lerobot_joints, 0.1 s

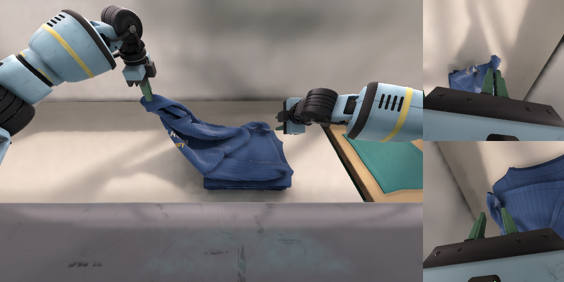R joints 96 53 -104 108 -126 56 159, 533 -260 981, 54 7 -84, -84 3 -54, 34. L joints 96 30 -78 72 -95 99 -48, 558 213 1084, 0 -1 -100, 100 1 0, 4. Torso joints 513. Base. Head 0 52. Camera 93 0 1431, 62 0 -79, 0 -100 0
{"right_j1.pos": 96.2, "right_j2.pos": 53.4, "right_j3.pos": -104.4, "right_j4.pos": 108.2, "right_j5.pos": -126.4, "right_j6.pos": 55.6, "right_j7.pos": 159.4, "right_grip.pos": 31, "left_j1.pos": 95.5, "left_j2.pos": 30.0, "left_j3.pos": -77.7, "left_j4.pos": 72.1, "left_j5.pos": -95.3, "left_j6.pos": 99.1, "left_j7.pos": -48.3, "left_grip.pos": 4, "t1.pos": 513.0, "forward.pos": 0.0, "left.pos": 0.0, "turn_left.pos": 0.0, "pan.pos": 0.0, "tilt.pos": 52.0}

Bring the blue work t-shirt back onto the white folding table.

{"right_j1.pos": 90.0, "right_j2.pos": 54.4, "right_j3.pos": -103.3, "right_j4.pos": 109.7, "right_j5.pos": -139.8, "right_j6.pos": 52.2, "right_j7.pos": 166.4, "right_grip.pos": 31, "left_j1.pos": 95.6, "left_j2.pos": 30.0, "left_j3.pos": -77.7, "left_j4.pos": 72.0, "left_j5.pos": -95.3, "left_j6.pos": 99.1, "left_j7.pos": -48.3, "left_grip.pos": 4, "t1.pos": 513.0, "forward.pos": 0.0, "left.pos": 0.1, "turn_left.pos": 0.0, "pan.pos": -0.1, "tilt.pos": 52.0}
